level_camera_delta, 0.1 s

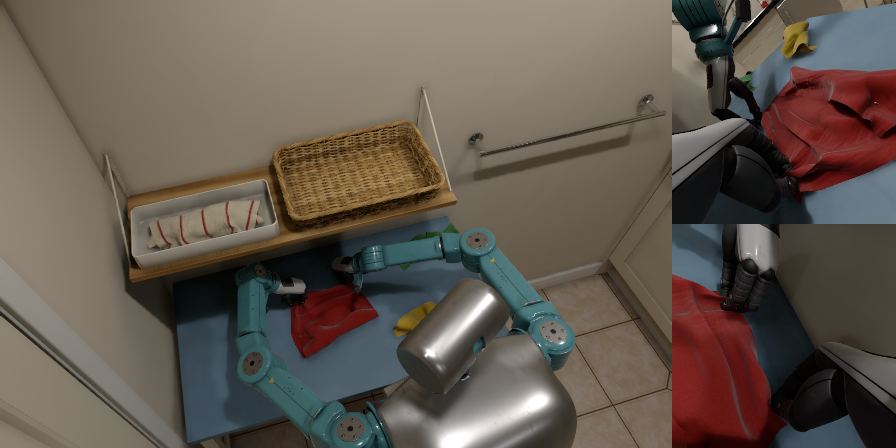R -20 1372 833, 3 100 -3, -78 4 62, 0, tips 14 47 121, 18 54 124, 5 52 123. L -171 1373 762, 0 100 0, -93 0 -37, 0, tips 15 -43 122, 20 -56 123, 4 -52 122. Base. Camera 1386, -3 79 61, 100 3 0

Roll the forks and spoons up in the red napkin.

R503505502500500499500t501496503i503499501m499500502 L502506501500500500500t505472485i500521491m501505498 B500500500
